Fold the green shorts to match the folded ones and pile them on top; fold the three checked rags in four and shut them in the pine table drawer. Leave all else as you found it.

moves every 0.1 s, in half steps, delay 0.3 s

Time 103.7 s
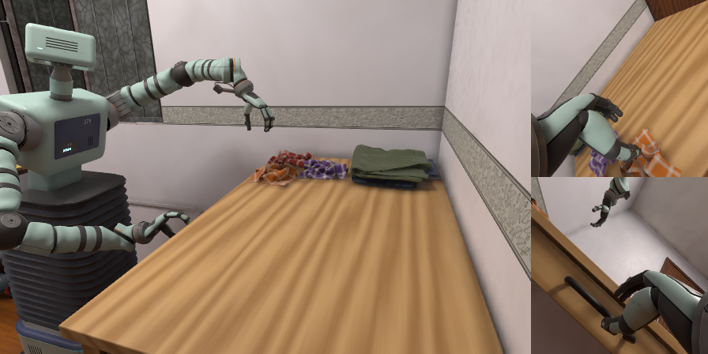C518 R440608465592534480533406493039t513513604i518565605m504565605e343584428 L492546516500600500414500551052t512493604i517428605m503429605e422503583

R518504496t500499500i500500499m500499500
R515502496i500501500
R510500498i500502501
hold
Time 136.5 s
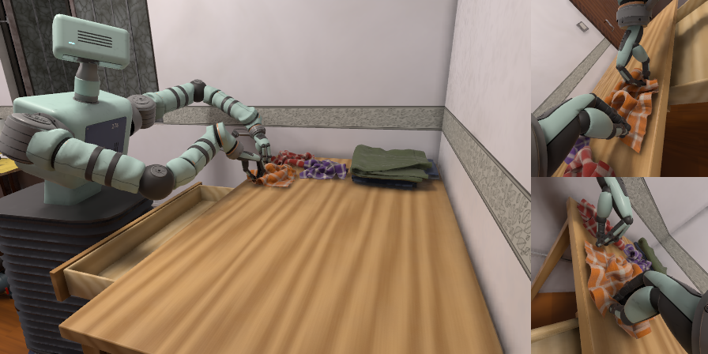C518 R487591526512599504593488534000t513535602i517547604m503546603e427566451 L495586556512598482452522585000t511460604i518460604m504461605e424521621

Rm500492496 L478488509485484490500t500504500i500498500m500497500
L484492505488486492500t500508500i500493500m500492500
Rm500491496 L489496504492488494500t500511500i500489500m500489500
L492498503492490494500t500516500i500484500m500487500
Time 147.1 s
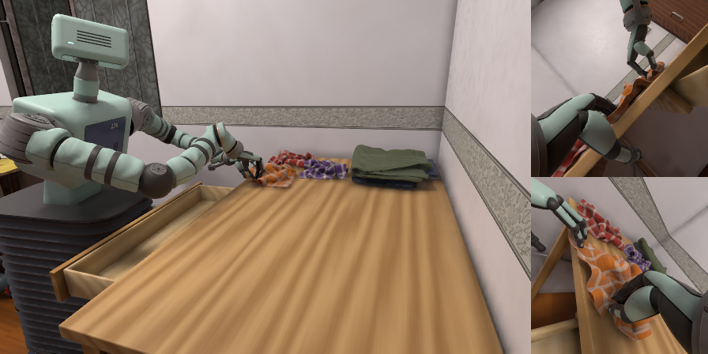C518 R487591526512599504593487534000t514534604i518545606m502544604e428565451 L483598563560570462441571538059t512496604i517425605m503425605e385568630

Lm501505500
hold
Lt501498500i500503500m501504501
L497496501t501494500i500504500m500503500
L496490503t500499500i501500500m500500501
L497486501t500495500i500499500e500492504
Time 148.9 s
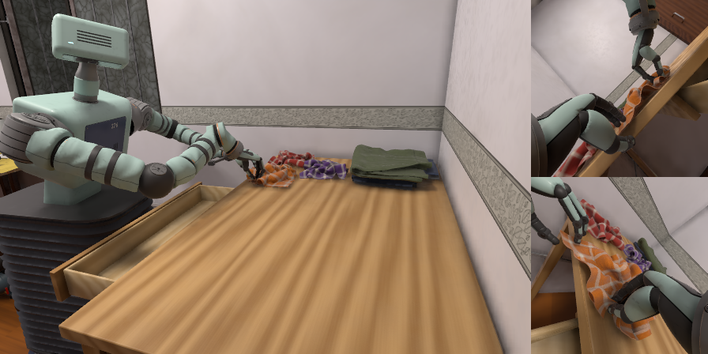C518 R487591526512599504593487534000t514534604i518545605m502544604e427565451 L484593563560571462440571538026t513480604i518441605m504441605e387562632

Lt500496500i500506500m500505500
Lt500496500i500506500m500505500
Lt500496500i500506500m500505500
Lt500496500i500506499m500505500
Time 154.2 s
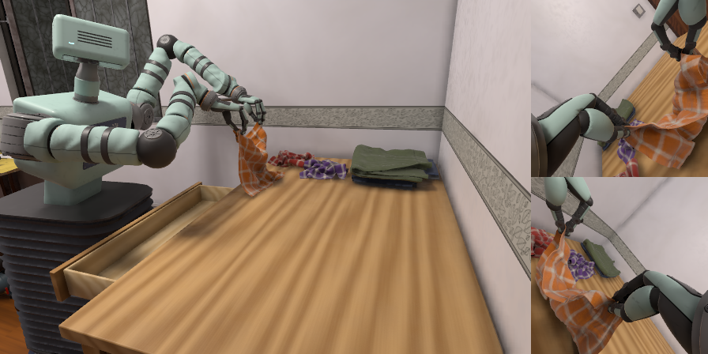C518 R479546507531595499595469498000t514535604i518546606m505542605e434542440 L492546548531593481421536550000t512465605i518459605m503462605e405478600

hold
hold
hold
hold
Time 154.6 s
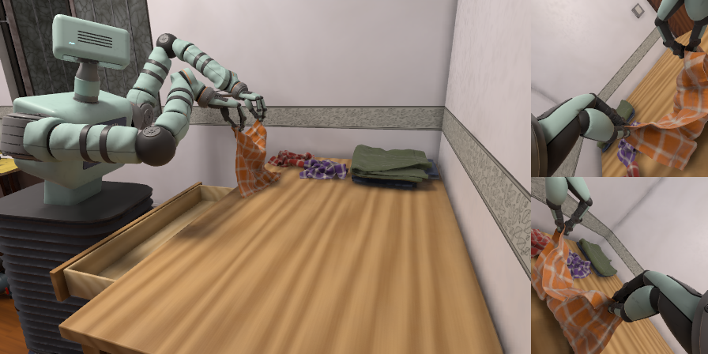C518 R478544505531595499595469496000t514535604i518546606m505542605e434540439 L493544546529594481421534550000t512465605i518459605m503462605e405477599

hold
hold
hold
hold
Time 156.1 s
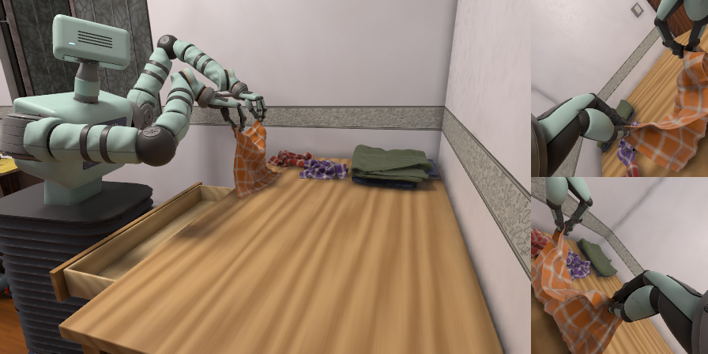C518 R478544506531595499595469496000t514535604i518546606m505542605e435540439 L493544546529594482421534551000t512465605i518459605m503462605e405478600

Le522574549
Le520560532
Le513544522
Le512532513
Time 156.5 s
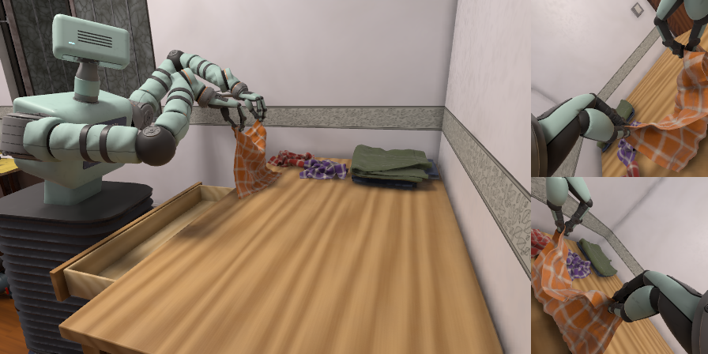C518 R478544506531595499595469496000t514535604i518546606m505542605e434540439 L493544546529594482421534550000t512465605i518459605m503462605e409491614

Le510524507
Le509520504
hold
hold
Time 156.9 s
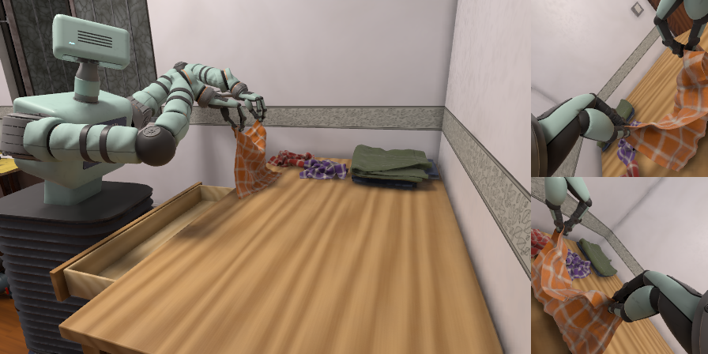C518 R478544505531595499595469496000t514535604i518546606m505542605e434540439 L493544547529594483420534550000t512465605i518459605m503462605e411503620

hold
hold
L496496498
hold
hold
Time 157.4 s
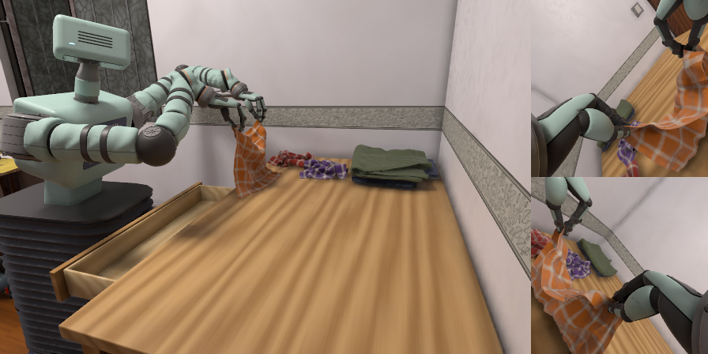C518 R478544506531595499595469496000t514535604i518546606m505542605e435540439 L493544546529594482421534550000t512465605i518459605m503462605e412506621

R499494502500498500500
R503492508500496500500
R504490513499492502500
R504488518501490503500
R504488518501490503500
R504490513499492502500
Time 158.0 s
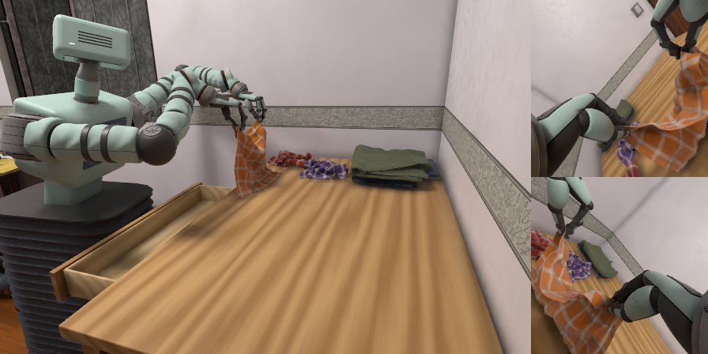C518 R479543507531595500595469499000t514535604i518546606m505542605e435540440 L493544546529594482421534550000t512465605i518459605m503462605e412506621

R503492508499494502500
R499494506
hold
R498496499
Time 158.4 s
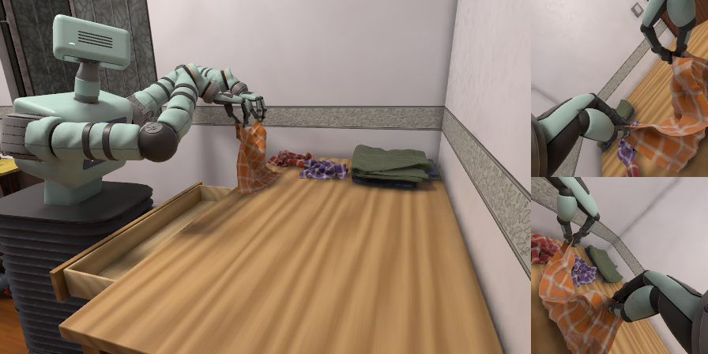C518 R480541511528596501596472505000t514535604i518546606m505542605e435539442 L493544546529594482421534550000t512465605i518459605m503462605e412506621

hold
hold
hold
hold
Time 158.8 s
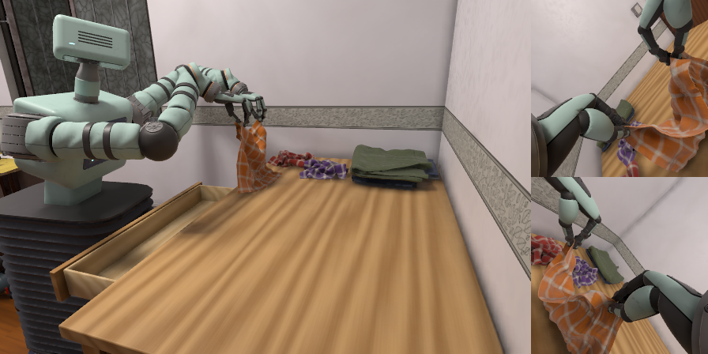C518 R481541512528596501596472506000t514535604i518546606m505542605e435538443 L493544546529594482421534550000t512465605i518459605m503462605e412506621

L497496501
L499494506
L500490513500498500500
L501488521502496501500
L502488528502496501500
L502486532501496503500e489498504
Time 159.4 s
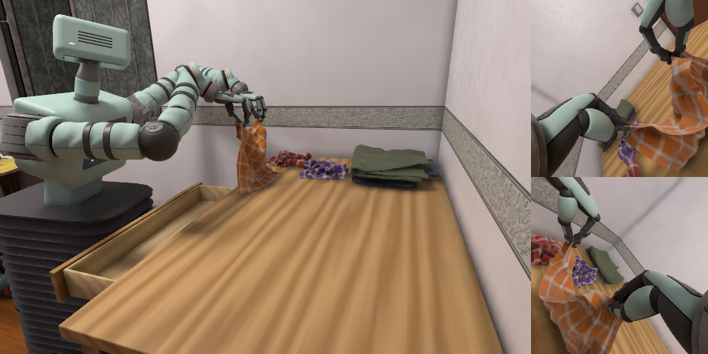C518 R481541512528596501596472506000t514535604i518546606m505542605e435538443 L493543548529594482421534550000t512465605i518459605m503462605e412506621

L503486535501496503500e488498505
L503486535502496501500e489504508
L502490537e491510509
L502492532501498503500
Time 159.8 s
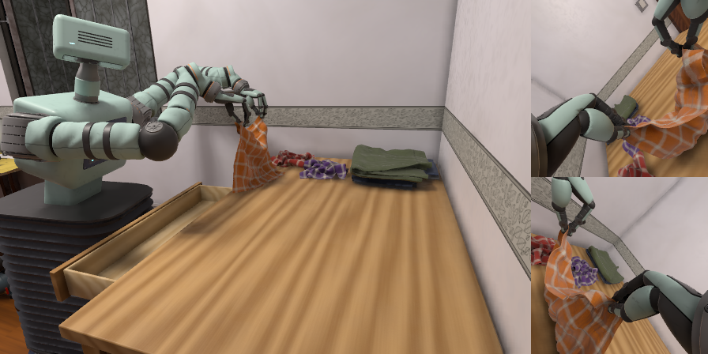C518 R481541512528596501596472506000t514535604i518546606m505542605e435538443 L494542553528594483419533548000t512465605i518459605m503462605e409507623

L500494527501500503500
L500496518504504502500e503510504
L498500508504506502500e507506504
L499500502501506503500e511508505
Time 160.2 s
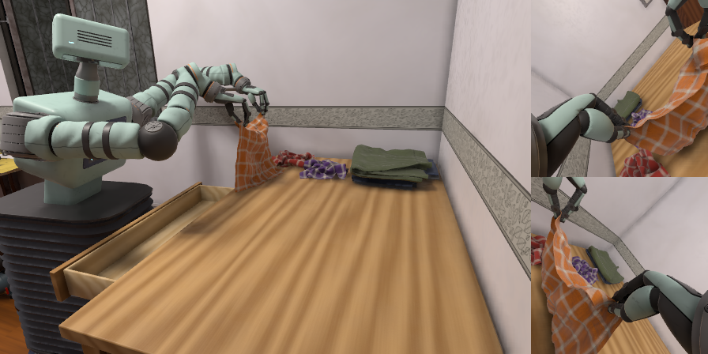C518 R481541512528596501596472506000t514535604i518546606m505542605e435538443 L495540562527595484417531547000t512465605i518459605m503462605e407510626

L498498495501508503500e520526505
L496500482501514503500e528536503
L494502472503518504500e530530497
L496502469504520502500e532526494
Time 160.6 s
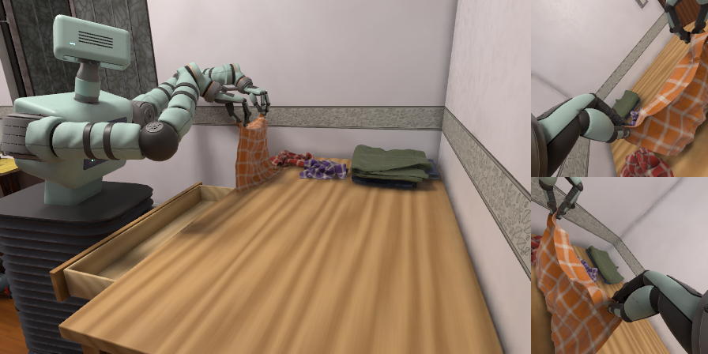C518 R481541512528596501596472506000t514535604i518546606m505542605e435538443 L496541564525596485419530550000t512465605i518459605m503462605e407513627

L495498466502520501500e529516492
L494496468501518503500e528508489
L493494470502516501500e526504488
L494494472500514500500e523504489
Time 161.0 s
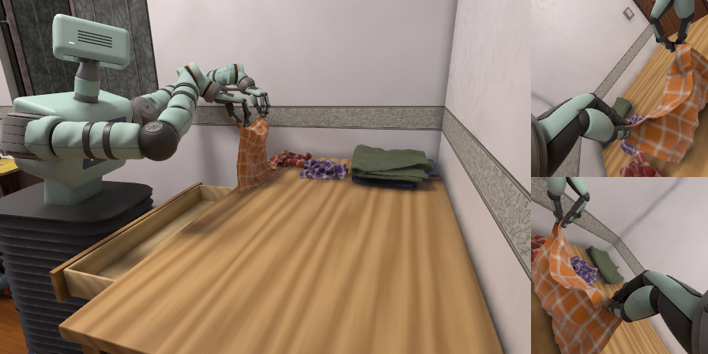C518 R481541512528596501596472506000t514535604i518546606m505542605e435538443 L496542558521596483426527562000t512465605i518459605m503462605e413518626

L495494475500512500500e521504490
L496494482500508500500
L496494489500504500500
hold
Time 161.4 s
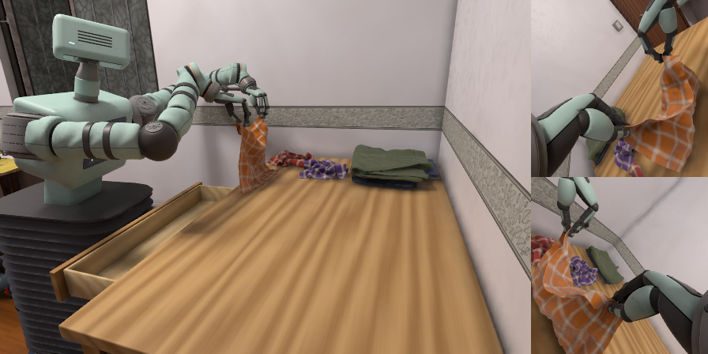C518 R481541512528596501596472506000t514535604i518546606m505542605e435538443 L495541552518597481434526570000t512465605i518459605m503462605e417518624

L496496498
hold
hold
hold
hold
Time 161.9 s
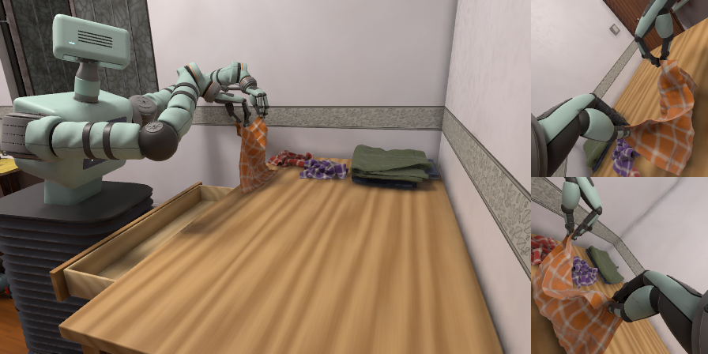C518 R481541512528596501596472506000t514535604i518546606m505542605e435538443 L494541550517597481436526572000t512465605i518459605m503462605e419518624

hold
R494494486 L495492488
R490490470502502501500 L493488479500498500500
R487486455501504503500 L492486467500494500500
R483484444499504502500 L490484457502492501500
R483482440499504502500 L489482452502492501500
R484482438499506502500 L488484453500492500500
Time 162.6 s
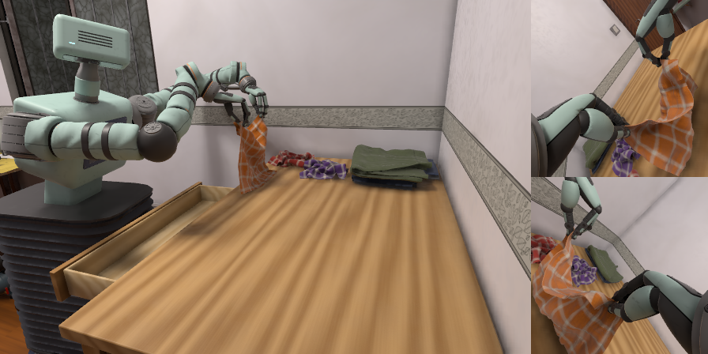C518 R480540509528596502596472505000t514535604i518546606m505542605e435538440 L494540548517597481435526571000t512465605i518459605m503462605e420518623

R481484439499506502500 L488484453500494500500
R480486441499504502500 L486486453500494500500
R480488441501504503500 L486488453500492500500
R480488441501506503500 L486488453500492500500
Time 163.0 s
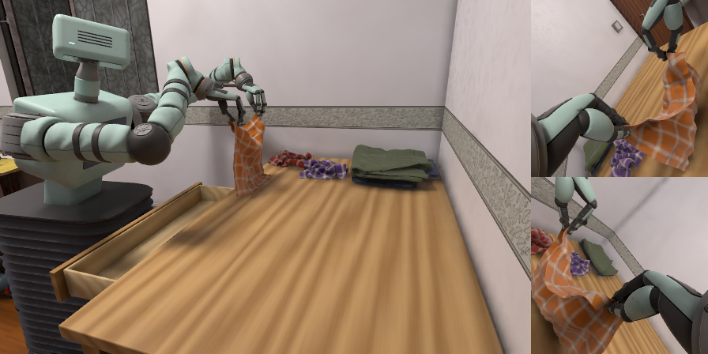C518 R477538498527596501596473503000t514535604i518546606m505542605e434537430 L493538540518597482431525568000t512465605i518459605m503462605e426520619

R480492441499506502500 L483490453500492500500
R478494442499504502500e481502453 L481494453502492501500
R478494442499504502500e479506453 L480496452502494501500
R478496442499504502500e476506454 L481496453500494500500
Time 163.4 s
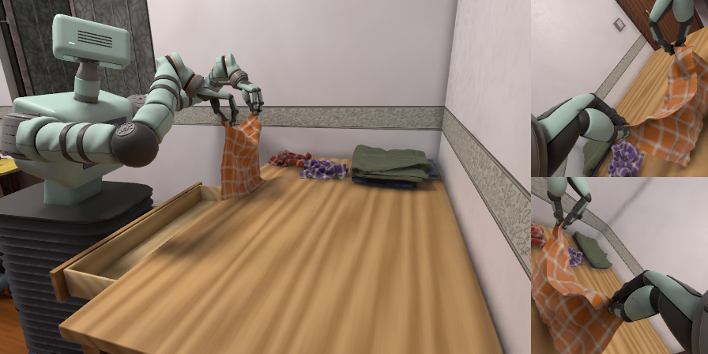C518 R473535483526597500597474499000t514535604i518546606m505542605e430534418 L490535528519597484427525563000t512465605i518459605m503462605e433520614

R475496443501504503500e472506453 L480494452500494500500
R475496443501504503500e470506453 L478496451502494501500
R478496442499504502500e469508455 L480496452501494503500
R478498442e466510456 L480498452501494503500
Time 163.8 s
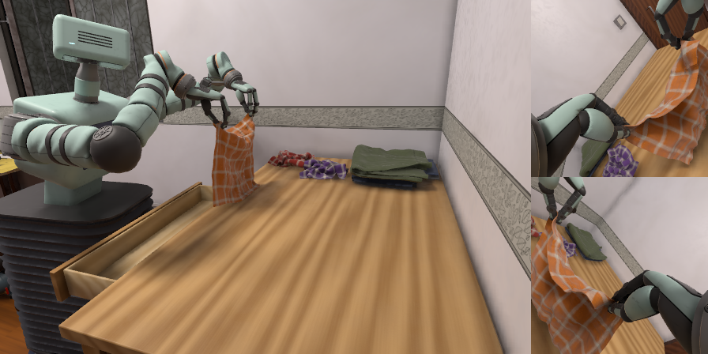C518 R469535470525597499597475496000t514535604i518546606m505542605e425534407 L486535518519597485423524559000t512465605i518459605m503463605e440519607

R478498442499502502500e465512458 L480498452502494501500
R476496441500504504500e463512461 L480496450502496501500
R475496443 L479498449500496500500
R476496445499504502500 L478498451500494500500
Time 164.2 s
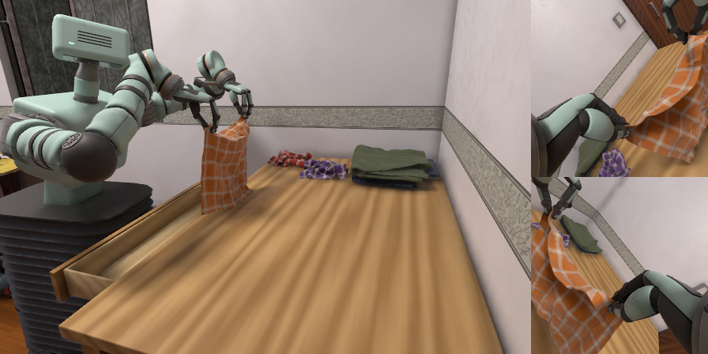C518 R464535457524597499597476493000t514535604i518546606m505542605e418535396 L482535507518597487420522555000t512465605i518459605m503463605e447517597

R480498450 L480496456501494503500
R482498455499502502500 L483496462501496503500
R487496469e479516485 L488498471500496500500
R490496479500502500500e488514492 L491496482
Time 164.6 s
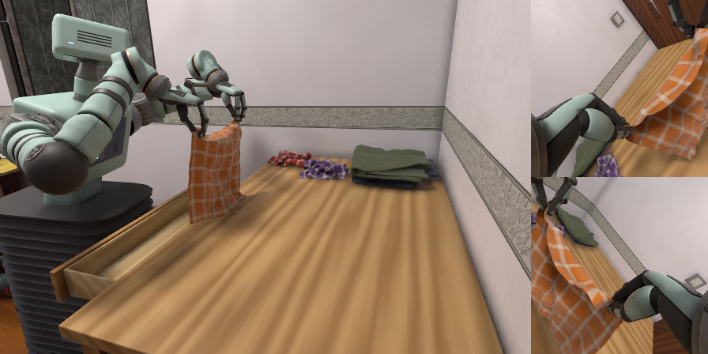C518 R459535444522598498597478491000t514535604i518546606m505542605e408537387 L478535496519598489418522552000t512465605i518459605m503463605e452514586

R494496490e495508497 L495496493
Re500506500
hold
hold
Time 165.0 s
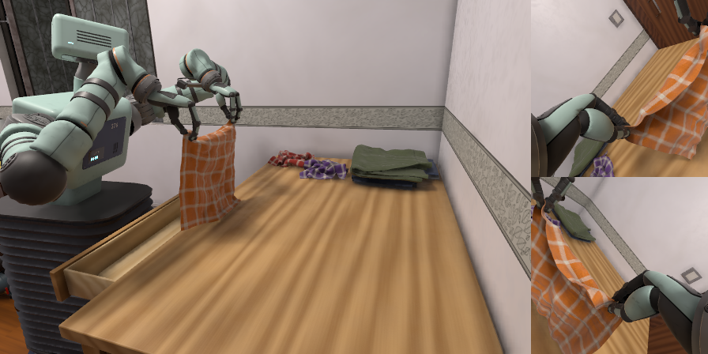C518 R456535436521598498597479490000t514535604i518546606m505542605e402539382 L475535489518598489416521550000t512465605i518459605m503463605e454512579

hold
hold
R498498504 L498498504
hold
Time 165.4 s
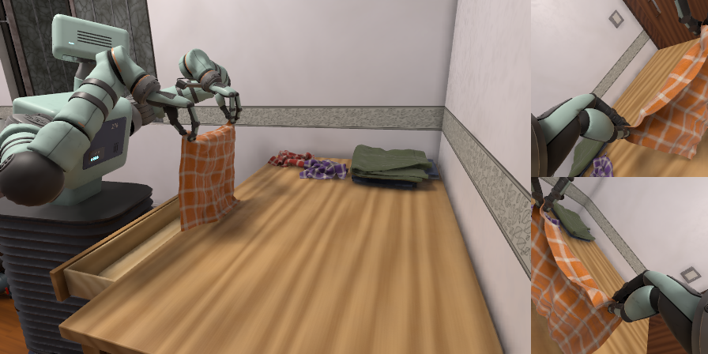C518 R456535436521598498597479490000t514535604i518546606m505542605e402539382 L475535489518598489416521550000t512465605i518459605m503463605e454512578

R498496504 L496498503
hold
hold
hold
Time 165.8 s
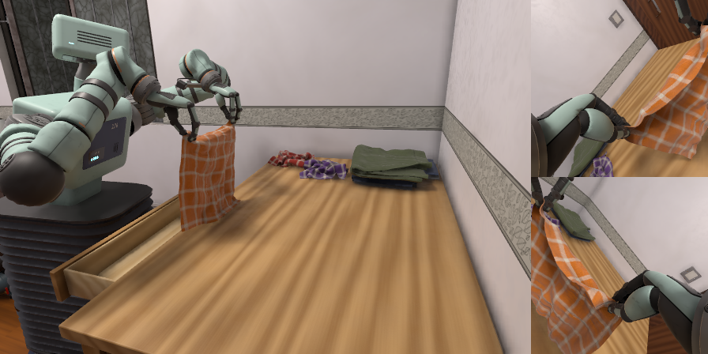C518 R456535436521598498597479490000t514535604i518546606m505542605e402539382 L475535489518598489416521550000t512465605i518459605m503463605e454512579

R498506499499500502500 L501494503502500501500
R499516497 L502492505501500503500
R503524495501500503500 L506494505501500503500
R505528494500500504500 L509496504503500504500
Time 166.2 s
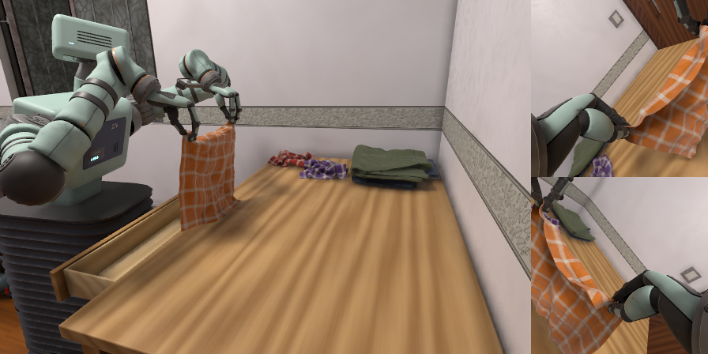C518 R456535436521598498597479490000t514535604i518546606m505542605e402539382 L475535489518598489416521550000t512465605i518459605m503463605e454512579

R510530494499500506500e504540509 L513498502503500504500
R513528493500502504500 L515500496503500504500
R517524493500502504500 L519506494503498504500
R522522491500500504500 L523512494503498504500
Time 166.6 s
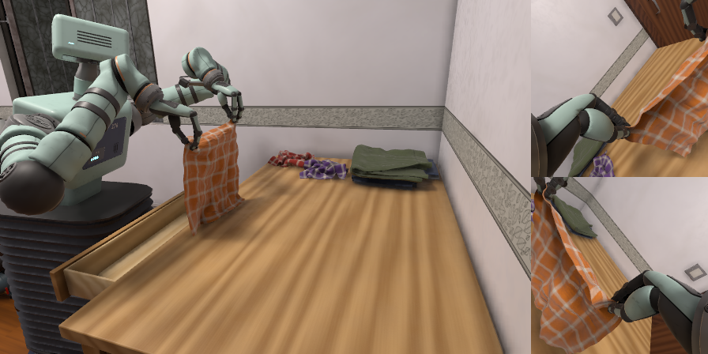C518 R457541435519598498598481490000t514535604i518546606m505542605e401543382 L477534490516598491415518550000t512465605i518459605m503463605e454512579

R528520489500500504500 L527518491503500504500
R530518488500500504500 L530522490503500504500
R530518488500500504500e515536523 L531526491503500504500
R532518489500500504500 L532528489503500504500
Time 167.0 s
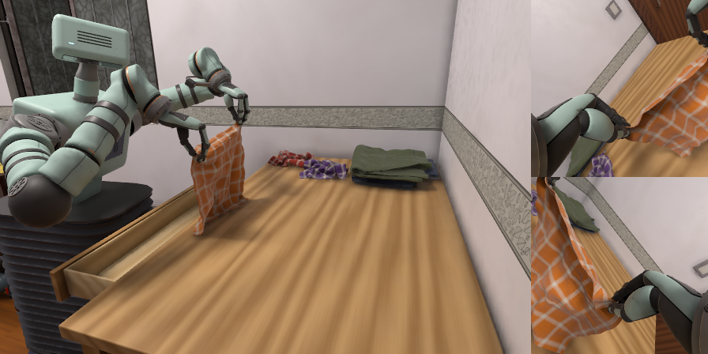C518 R461547433515599498598485489000t514535604i518546606m505543605e402550384 L481536488512599493415514550000t512464605i518459605m503463605e455513576

R532518489500500504500 L534526490503500504500
R530518488500500504500 L532526489503500504500
R528520489500500504500 L530526490501500503500
R527520491 L527524491501500503500
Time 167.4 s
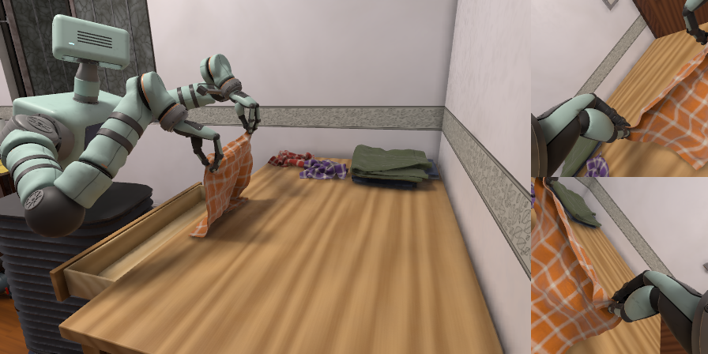C518 R468551430511599499599489489000t514535604i518546606m505543605e404557388 L487542486509599495414510550000t512464605i518459605m503463605e457518572

R527520491499500502500 L527522491
R525520490499500502500e509524522 L527522491502500501500
R524520492499500502500 L527522491
R524520492499500502500 L526522493502500501500
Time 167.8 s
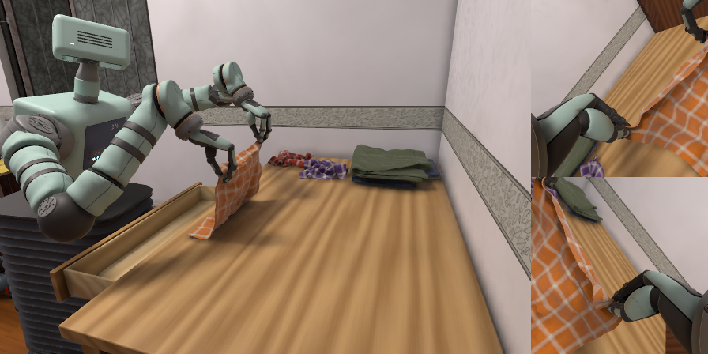C518 R476557427507600500599493489000t514535604i518546606m505543605e406561391 L495549483505600497414506551000t512464605i518459605m503463605e458522568

R522520491501500503500 L526522493501500503500
R522522491 L526522493
R524522492499500502500 L525522490502500501500
R524520492499500502500 L526522493502500501500
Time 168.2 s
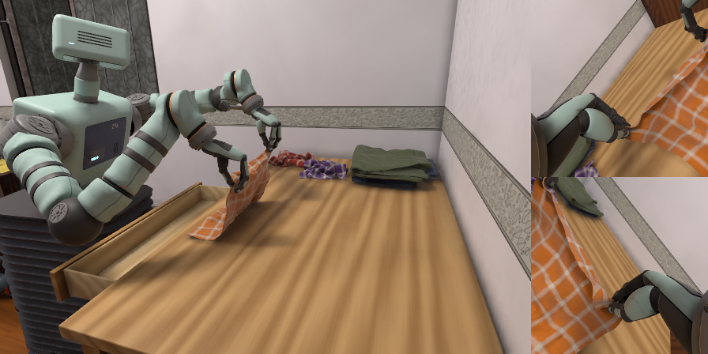C518 R482563425505600499599495489000t514535604i518546606m505543605e408565395 L502555480504600498414504551000t512464605i518459605m503463605e459526564

R522520491 L524522492
R521520493499500502500 L524522492502500501500
R519518494 L521520493
R516516495499500502500 L518518496499500502500
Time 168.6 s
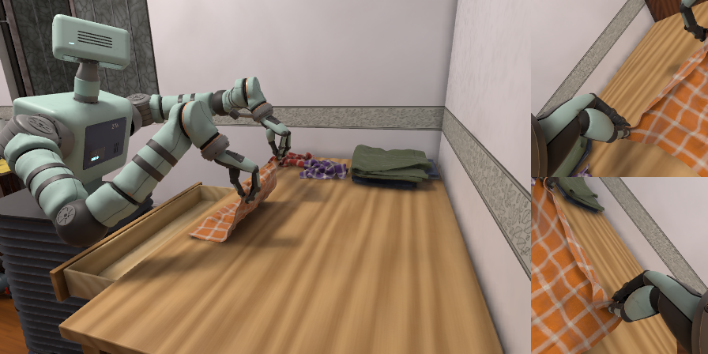C518 R488568423502600500599498489000t514535604i518546606m505543605e409567397 L508561478502600499414502551000t512464605i518459605m503463605e459529559

R511510496 L513512497
R505504498 L508506497500500500500
R502502501
L499498502
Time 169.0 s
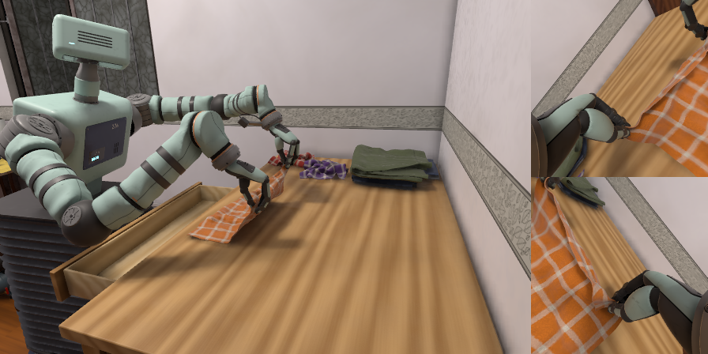C518 R492573422501600500599499490000t514535604i518546606m505543605e410568399 L513566476501600500414500551000t512464605i518459605m503463605e459532555

R497496501
hold
R497494501 L496494503
R492484503 L491484504
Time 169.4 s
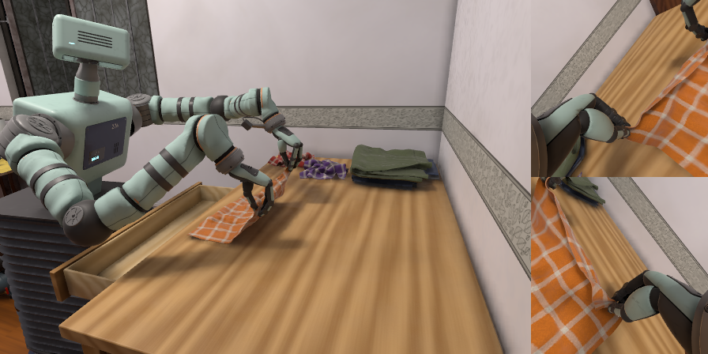C518 R494575421500600500599499490000t514535604i518546606m505543605e410568400 L514567476500600500414500551000t512464605i518459605m503463605e459533553

R486472506501500498500 L485472508499500497500
R478460509 L476458512
R470450510500500496500 L469448513499500497500
R467448512498502495500e501488494 L464444513497500496500
R465448512498500495500e503488495 L463446515497500496500
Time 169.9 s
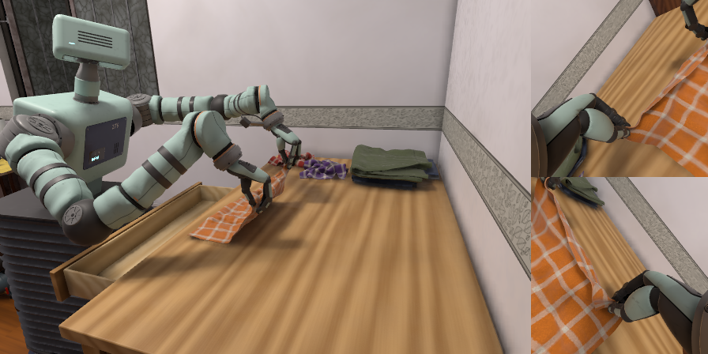C518 R492572421501600500599499490000t514535604i518546606m505543605e410567399 L513565476501600499414501551000t512464605i518459605m503463605e459532555

R465450512 L463448515497500496500
R464452513499500497500 L463450515499500497500
R463454515500500496500 L461452516499500497500
R461454514500500496500 L458454517497500496500
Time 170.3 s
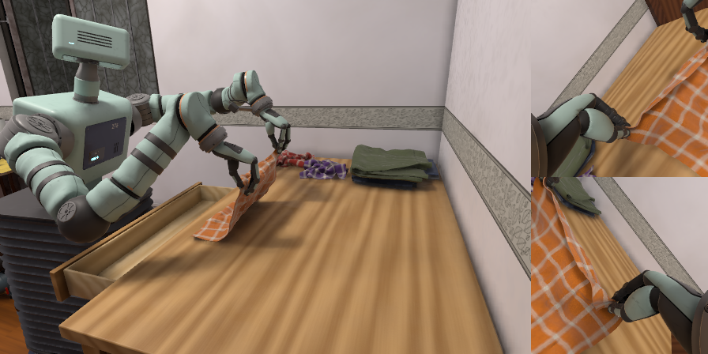C518 R486562424505600499599495489000t514535604i518546606m505543605e410564397 L506554479504600498414505550000t512464605i518459605m503463605e459526561

R459456515499500497500 L458454517497500496500
R457458514499500497500 L457456519499500497500
R456458516500500496500 L455460518499500497500
R455460518500500496500e493468483 L453460517497502496500
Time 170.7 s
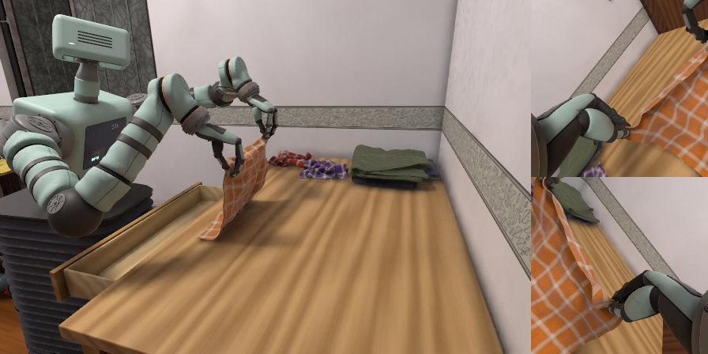C518 R478552427509600499599491489000t514535604i518546606m505543605e409558393 L498544482507600496414508550000t512464605i518459605m503463605e458521566

R453460517e491466482 L453460519
R451462518499500497500 L452460520499500497500
R448462519500500496500 L449462521497500496500
R448466519500500496500 L447466520497500496500
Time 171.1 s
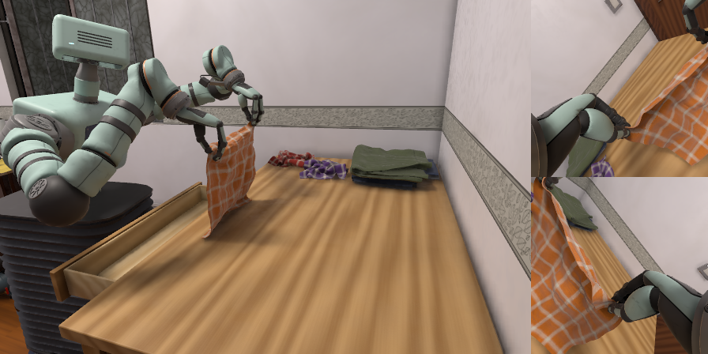C518 R470545429512599499599488489000t514535604i518546606m505543605e407550387 L490536485510599494414511550000t512464605i518459605m503463605e456515572

R451470518 L453470519499500497500
R459474515501500498500e489468490 L459474515499500497500
R467480512501500498500e494482495 L469480513
R476486508 L479486512
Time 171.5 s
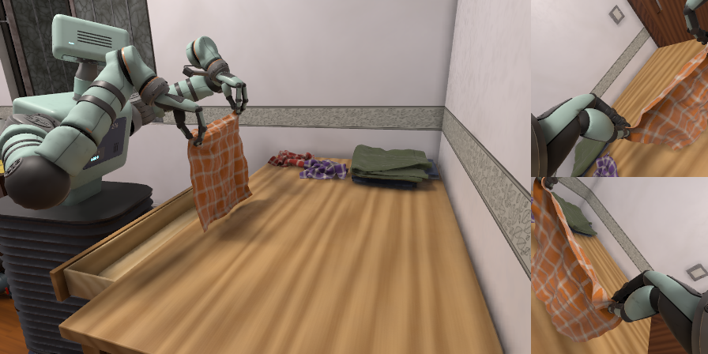C518 R459536434516599498598484489000t514535604i518546606m505543605e403540382 L478528489513599492415516550000t512464605i518459605m503463605e453509577

R488490505 L488492505500500500500
L495496502
R497496501
hold
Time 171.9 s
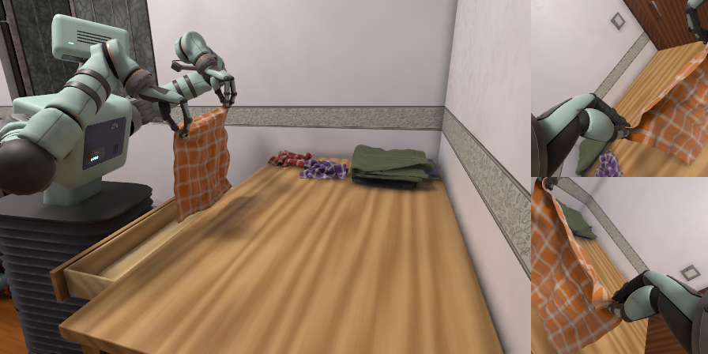C518 R451532436518598498598482489000t514535604i518546606m505543605e400533380 L472524492515599491415517550000t512464605i518459605m503463605e451505580

hold
hold
hold
hold
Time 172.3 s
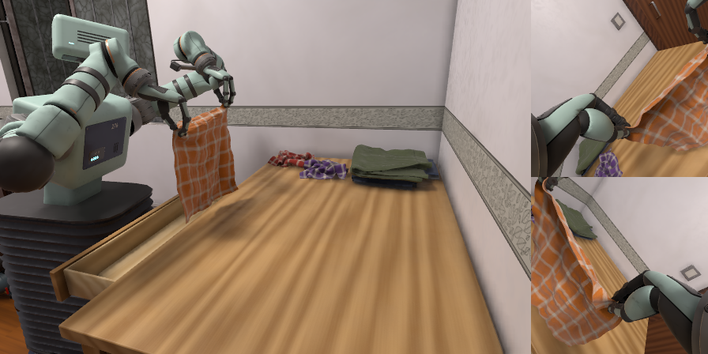C518 R451532436517599498598483489000t514535604i518546606m505543605e400532380 L471524492515599491415517550000t512464605i518459605m503463605e451504580

hold
hold
hold
hold
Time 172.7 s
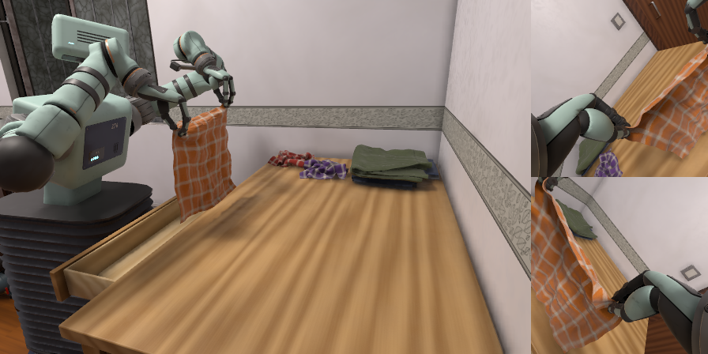C518 R451532436517599498598483489000t514535604i518546606m505543605e400532380 L471524492515599491415517550000t512464605i518459605m503463605e451504580

hold
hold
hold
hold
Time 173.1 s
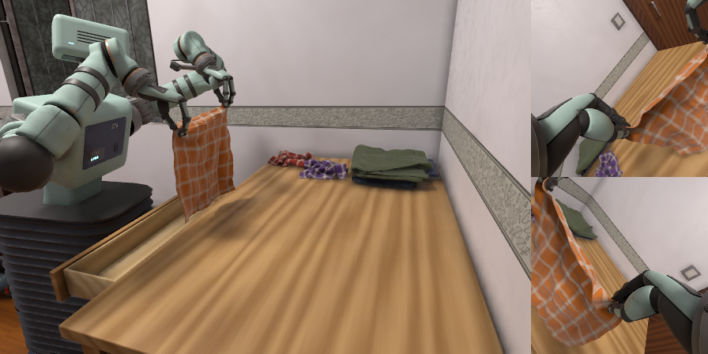C518 R451532436517599498598483489000t514535604i518546606m505543605e400532380 L471524492515599491415517550000t512464605i518459605m503463605e451504580

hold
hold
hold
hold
